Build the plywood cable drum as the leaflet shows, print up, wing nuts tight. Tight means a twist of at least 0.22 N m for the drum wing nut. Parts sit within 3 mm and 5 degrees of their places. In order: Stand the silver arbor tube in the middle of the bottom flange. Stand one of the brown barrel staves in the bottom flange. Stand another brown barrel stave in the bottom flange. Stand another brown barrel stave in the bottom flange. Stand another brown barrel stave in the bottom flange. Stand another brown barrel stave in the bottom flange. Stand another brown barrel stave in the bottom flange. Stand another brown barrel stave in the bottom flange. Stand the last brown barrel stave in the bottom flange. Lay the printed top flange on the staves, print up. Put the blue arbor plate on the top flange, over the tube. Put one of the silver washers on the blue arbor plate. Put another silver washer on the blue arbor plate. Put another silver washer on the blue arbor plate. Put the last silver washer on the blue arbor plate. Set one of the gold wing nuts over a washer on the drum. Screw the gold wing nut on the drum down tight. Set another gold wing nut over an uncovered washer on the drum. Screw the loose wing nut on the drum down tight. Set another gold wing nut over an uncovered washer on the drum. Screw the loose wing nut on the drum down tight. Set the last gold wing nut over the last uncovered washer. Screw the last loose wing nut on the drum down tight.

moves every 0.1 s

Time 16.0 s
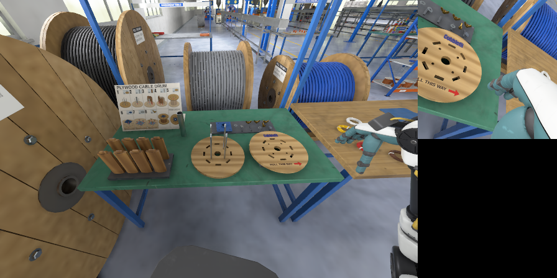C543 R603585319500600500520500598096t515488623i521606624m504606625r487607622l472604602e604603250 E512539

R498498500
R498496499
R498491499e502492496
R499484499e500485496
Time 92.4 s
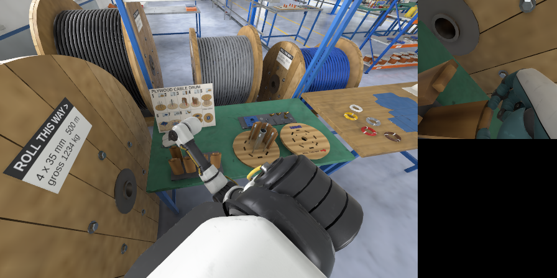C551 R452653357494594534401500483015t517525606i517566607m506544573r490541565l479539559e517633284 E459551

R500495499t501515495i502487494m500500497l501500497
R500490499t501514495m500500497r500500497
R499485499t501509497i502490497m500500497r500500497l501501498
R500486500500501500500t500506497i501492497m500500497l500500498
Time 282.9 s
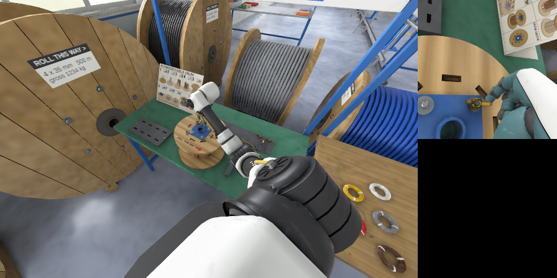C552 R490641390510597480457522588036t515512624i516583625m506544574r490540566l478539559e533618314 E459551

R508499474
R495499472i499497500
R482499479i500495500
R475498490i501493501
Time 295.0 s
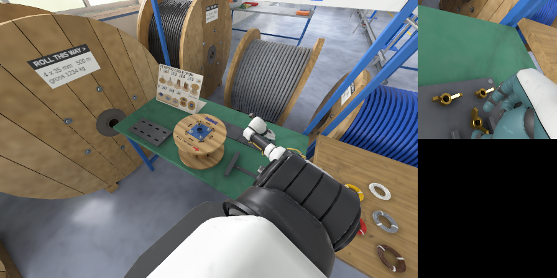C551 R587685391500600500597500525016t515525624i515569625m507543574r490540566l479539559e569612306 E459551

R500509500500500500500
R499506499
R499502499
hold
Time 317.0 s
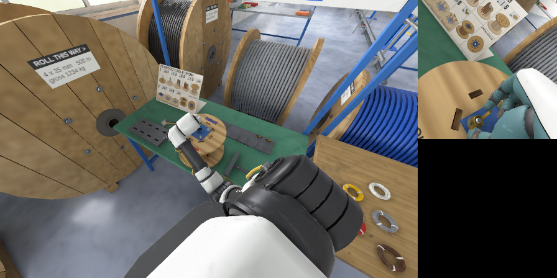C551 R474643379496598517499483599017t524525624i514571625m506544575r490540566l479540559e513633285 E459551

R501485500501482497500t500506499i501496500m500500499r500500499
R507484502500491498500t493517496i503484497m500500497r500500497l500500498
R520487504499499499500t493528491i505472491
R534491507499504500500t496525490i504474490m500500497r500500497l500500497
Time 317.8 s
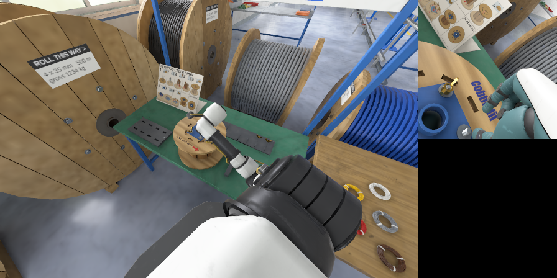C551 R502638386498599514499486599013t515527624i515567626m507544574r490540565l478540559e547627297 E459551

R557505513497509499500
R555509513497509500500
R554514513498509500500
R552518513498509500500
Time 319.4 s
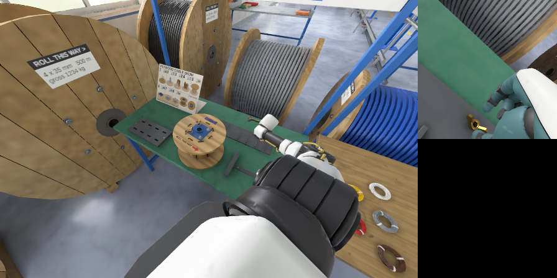C551 R584680404500600500541500591015t515526624i515568626m507544574r490540566l478540559e580603305 E459551

R510505501
R503501499
hold
R499497499500501500500
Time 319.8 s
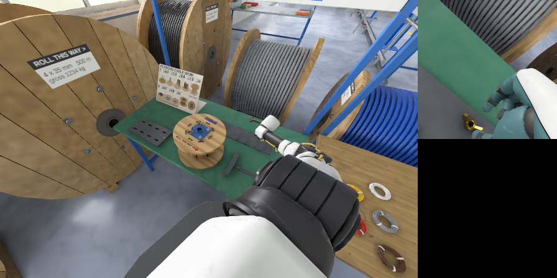C551 R586681405500600500541500591015t515526624i515568626m507544574r490540566l478540559e579604305 E459551

hold
hold
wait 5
R498500499
R497503499500501500500
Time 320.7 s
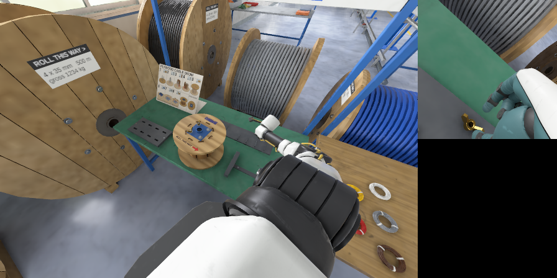C551 R586681405500600500541500591015t515526624i515568626m507544574r490540566l478540559e579604305 E459551

R497507499
R498510499500501499500
R498511499
R498510499
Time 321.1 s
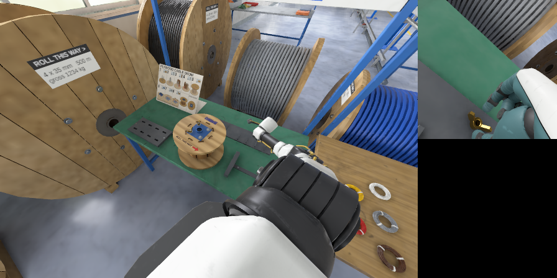C551 R585686405501600500543500590015t515526624i515568626m507544574r490540566l478540559e574608306 E459551

R499508499
R499505499
hold
hold
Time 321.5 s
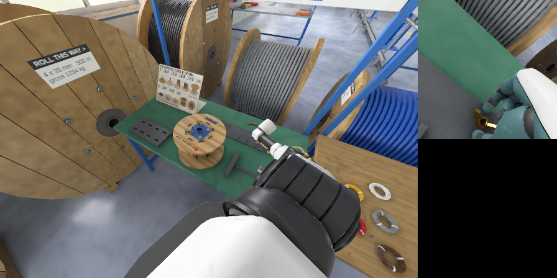C551 R585689405501600500543500591015t515526624i515568626m507544574r490540566l478540559e571610307 E459551

Ri500501500
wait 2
Rt500505500i500495500
hold
Ri500494500
Rt500504500i500494500
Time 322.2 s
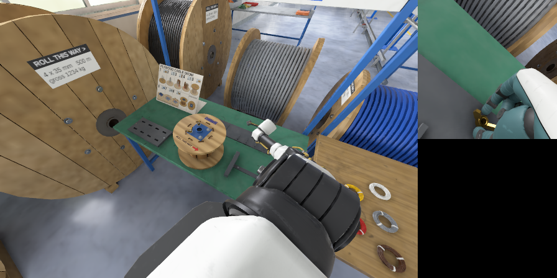C551 R585689405501600500543500590009t515530624i515563626m507544574r490540566l478540559e571610307 E459551

Ri500494500
Rt500504500i501494500
Rt500500499i500497499
Rt500505499i501494498m500500499r500501499
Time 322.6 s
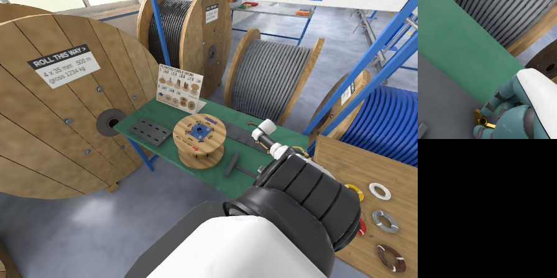C551 R585689405501600500543500590005t515532624i516559626m507544574r490540566l478540559e571610307 E459551

Rt501509497i502490496m500500497r500500497l501500498
Rt501512497i502489496
Rm500500497r500500497l501500497
Rt501512497m500500497r500500497
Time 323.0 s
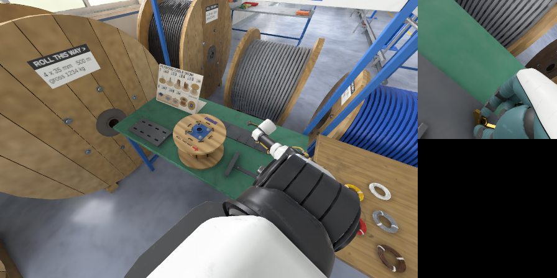C551 R585689405501600500543500590004t515532624i516558625m507544571r490540563l479540557e571610307 E459551

Rm500500497r500500497l500500498
Rm500500497r500500497l500500498
hold
Rm500500497r500501497l500501498
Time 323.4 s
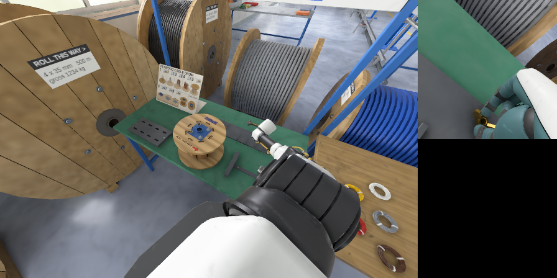C551 R585689405501600500543500590004t515533624i516558625m507544568r491540559l479540554e571610307 E459551

R499497499
R499495499m500500497l500501498
R497490499m500500497r499501499l500501498
R494484498500499500500
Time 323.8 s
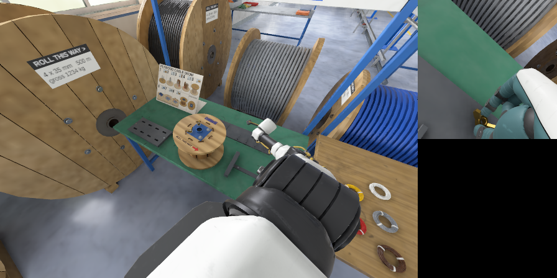C551 R584687405501600500542500591004t515533624i516558625m507544564r490541557l478541552e572609306 E459551

R487478497500497500500
R478473497500494500500t502511497m500501499r500501499
R466469496500491500500
R457466495500489500500
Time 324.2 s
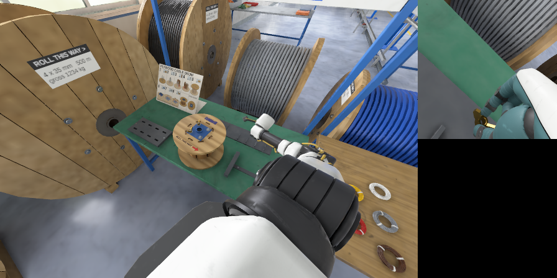C551 R574676404501600501533499594004t516533624i516558625m507545563r490542556l478541551e581603304 E459551

R451465495500487500500
R450466495500486500500
R449465494500486500500
R450465493499486500500
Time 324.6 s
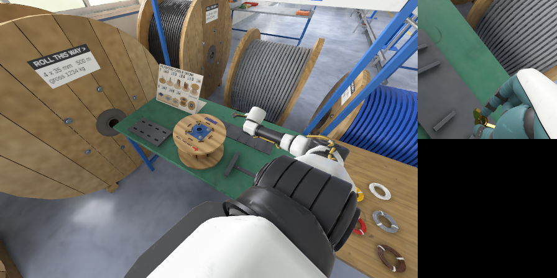C551 R553662402501600501514499599004t516533624i516558625m507545563r490542556l478541551e586596305 E459551

R450464492499485500500
R450464491500484500500
R450466488500483500500
R450468484500482500500
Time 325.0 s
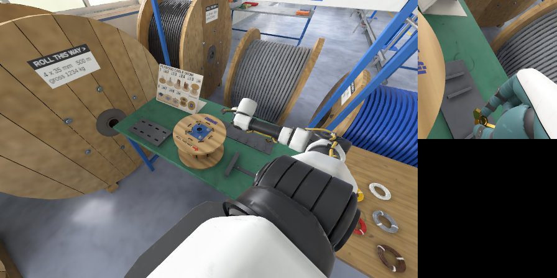C551 R532648397501600501490499600004t516533624i516558625m507545563r490542556l478541551e586591309 E459551

R450472479500481500500
R450477475500480500500
R450483472500478500500
R450488469500477500500
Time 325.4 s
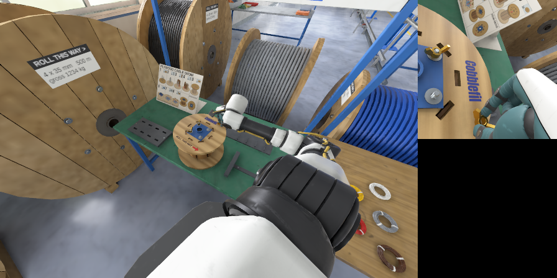C551 R512639386502600502461498592004t516533624i516558625m507545563r490542556l478541551e582597309 E459551

R450493467500477500500
R451496466500477500500
R456499469500479500500
R462501474500482500500
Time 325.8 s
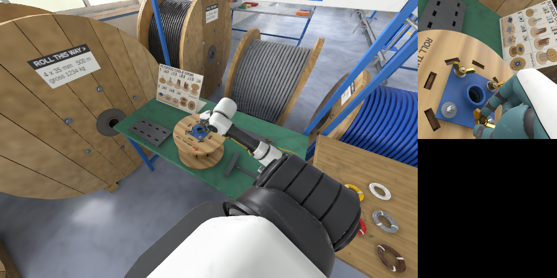C551 R493638373501600503434498575004t516533624i516558625m507545563r490542556l478541551e568615304 E459551

R473502481500487500500
R482501488500491500500
R492500494
hold
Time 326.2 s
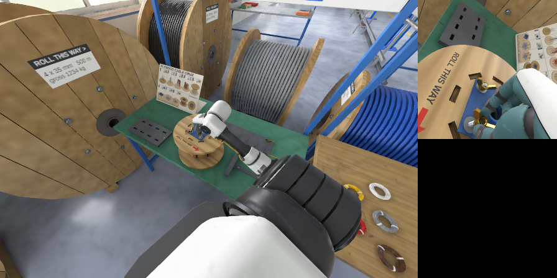C551 R487639369501600503426498568004t516533624i516558625m507545563r490542556l478541551e558622301 E459551

R500499499
hold
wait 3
R499500499t500512496r500501499
hold
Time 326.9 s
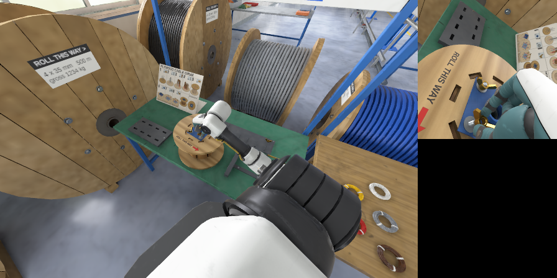C551 R487639369500600503427498568004t516533624i516558625m507545563r490542556l478541551e558622300 E459551

hold
hold
R498499499
R498500499501500499500
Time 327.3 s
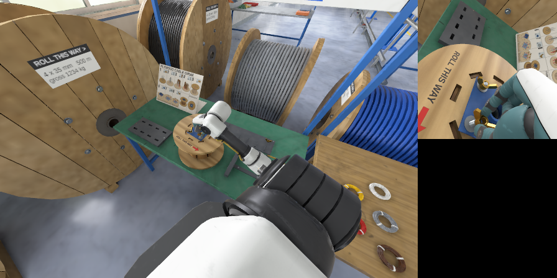C551 R487640369500600503427498568004t515533624i516559625m507545563r490543556l478541551e558622300 E459551

R498501499502500499500
R498502499
R498501499501500500500
R499501499
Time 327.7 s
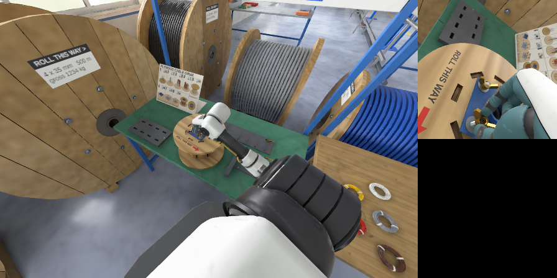C551 R487641369501600505427498568004t515533624i516559625m507545563r490543556l478541551e556624299 E459551

R499501499
R499502499
R499503499
R499504499
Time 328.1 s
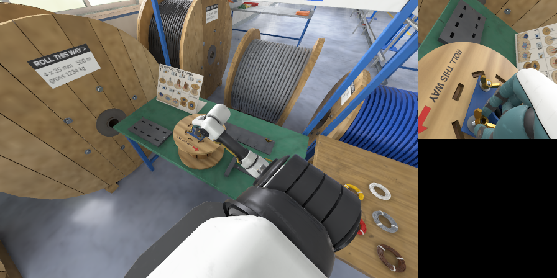C551 R487642369501600505427497568004t515533624i516559625m507545563r490543556l478541551e556624298 E459551

R499503499t502511497
R499502499
R499500500
hold
hold
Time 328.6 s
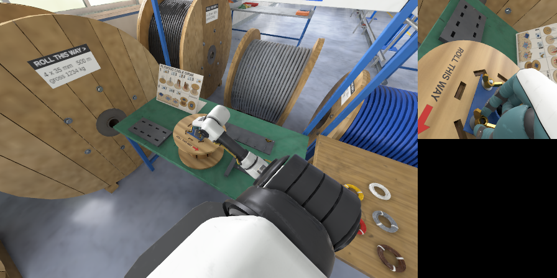C551 R487643369501600505426497568005t515532624i516559626m507545563r490543556l478541551e556625297 E459551

Rt501506499i501495499
Rt499500500i500500501
Rt500498500i500502500
Rt500496499i499504499
Rt500490500i499512499m500500502r500499502l500499502
Rt500480500i499522500m500497504r500497503l500499504
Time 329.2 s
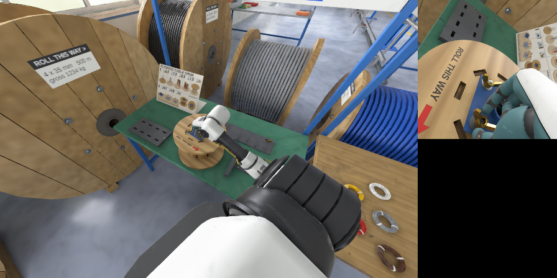C551 R487644369501600505426497568016t515525624i515567625m507545564r490542557l478541552e556625297 E459551

R499498499t500484500i500518500m500499505r500498506l500499503
Rt500491500i500510500m500500506r500499504l501499505
Rm499500506
Rm499500506r500500502l501499504
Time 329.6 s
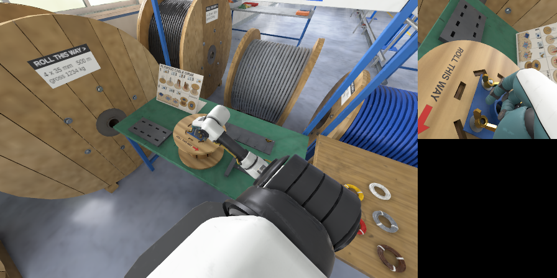C551 R487643369501600505427497568035t515512624i515581625m506543571r490540562l479540558e556625297 E459551

Rr500500502l500500502
Rm500500502r500500502
R499498499r500500502l500500501
R499497499r500500502
R499495499r500500502
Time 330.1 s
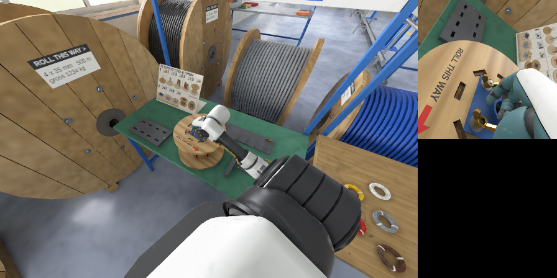C551 R487643369501600505427497568035t515512624i515581625m506543574r490540565l478539560e556624297 E459551

R499492499
R500489500499495499500
R501486502497488497500
R504487505496478495500
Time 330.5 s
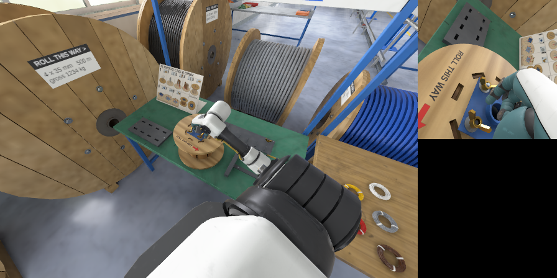C551 R487639369503600504421500562035t515512624i515581625m506543574r490540566l479539560e558621302 E459551

R506491507494469492500
R507493507493463490500
R506493507494461489500
R505493505496466491500
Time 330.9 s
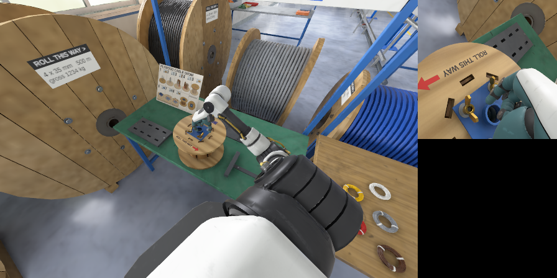C551 R491637372516599500403516516035t515512624i515581625m506543574r490540566l479539560e555613315 E459551

R503495503498474493500
R503496501499484495500
hold
hold
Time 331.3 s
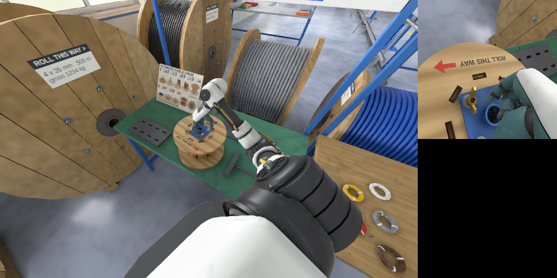C551 R492635373523597502403523490035t515512624i515581625m506543574r490540566l479539560e548612318 E459551

R500499499500500500500
hold
hold
R499504498
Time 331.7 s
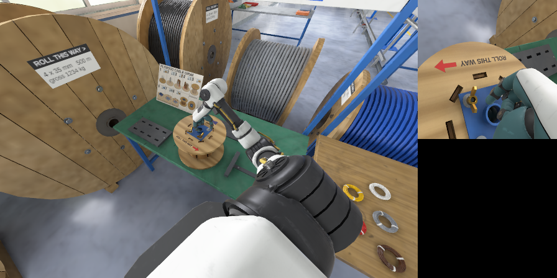C551 R492635373523597502403523490035t515512624i515581625m506543574r490540566l479539560e547612318 E459551

R500510498
R500510499
R502507500
R510502502
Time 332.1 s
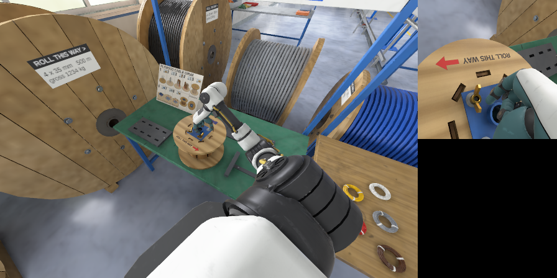C551 R493640373523597502403523490035t515512624i515581625m506543574r490540566l479539560e548614317 E459551

R519499502
R521498494501500501500
R517498483
R505498475
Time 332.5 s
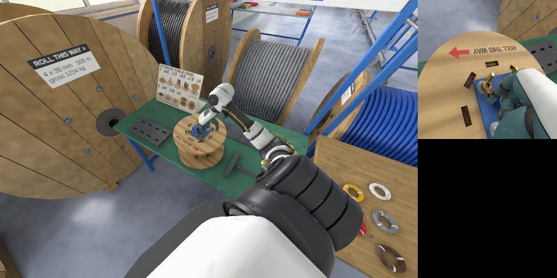C552 R500640371522597503403522490036t515512624i514583625m506543574r490540566l479539560e561608316 E459551

R494499473i501498500
R481499480i501498500
R474499490i501500500
R473499505
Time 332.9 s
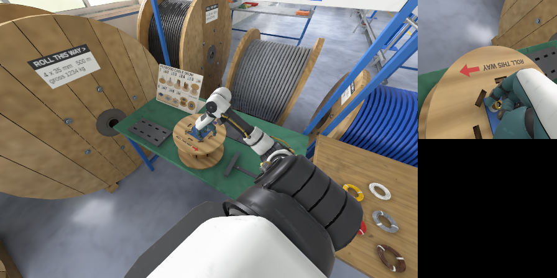C551 R494640364522598503403522490033t515512624i515577625m506543574r490540566l479539560e558613313 E459551

R479500518i500504500
R492499525i500505500
R505499525i500506500
R517498518i499504500
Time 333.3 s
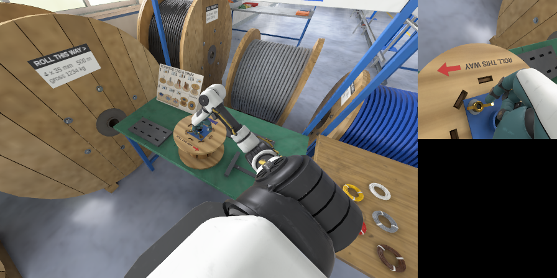C551 R492640373522598503403522489036t515513624i516583625m506543574r490540566l479539560e548614317 E459551

R524499507
R525499493i499498500
R519499481i499496500
R506498473i500494500
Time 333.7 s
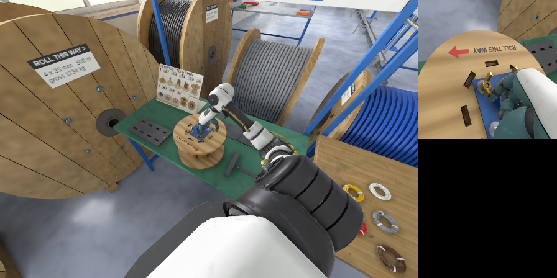C551 R500640372522598503403522490038t515512624i514587625m506543574r490540566l479539560e561608316 E459551

R493498472i501493500
R482499479i502493500
R475500489
R474499504i501501501
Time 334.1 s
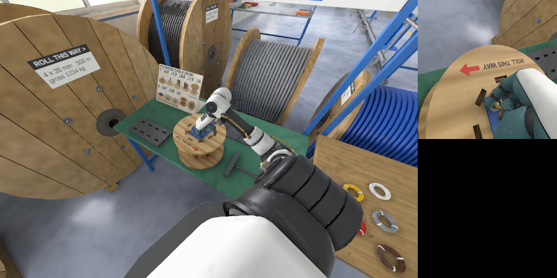C551 R495640364522598503403522490032t515512624i515576625m506543574r490540566l479539560e558613313 E459551

R478499517i500504501
R490499524i500506501
R503499524i499507500
R517499518i499506500
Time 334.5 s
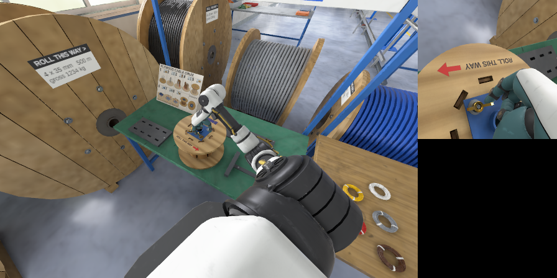C551 R492640373522597503403522489035t515513624i516582626m506543574r490540566l479539560e547615317 E459551

R524499507i498502500
R525499493
R519499481i499496500
R506499473i500494500
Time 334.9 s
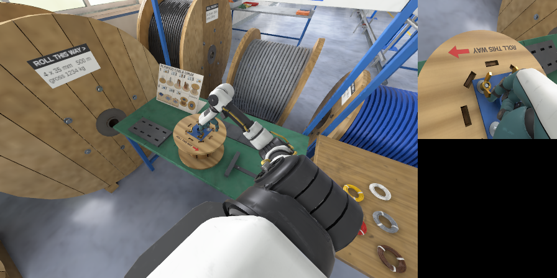C552 R500640372522598503403522490038t515513624i514587626m506543574r490540566l479539560e561608316 E459551

R493499472i501493500
R482499479i502494500
R475500489i503496500
R474499504
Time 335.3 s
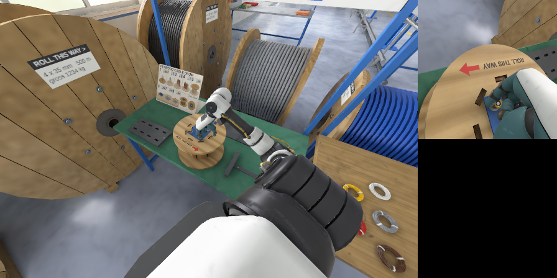C551 R495640365522598503403522490032t515512624i515576625m506543574r490540566l479539560e558613313 E459551

R478499515i501504500
R490499523i500505500
R503499524i499507500
R516499518i498506500
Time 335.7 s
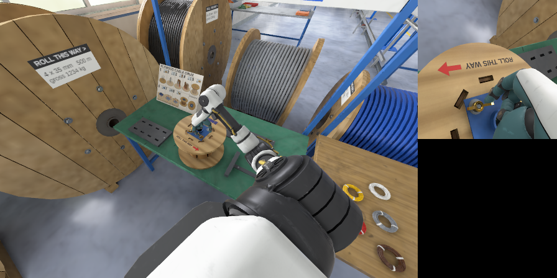C551 R492641373522597503403522489035t515513624i517581625m506543574r490540566l479539560e547615317 E459551

R524499507
R525499493i498499500
R519499481i499496500
R506498473i500495500
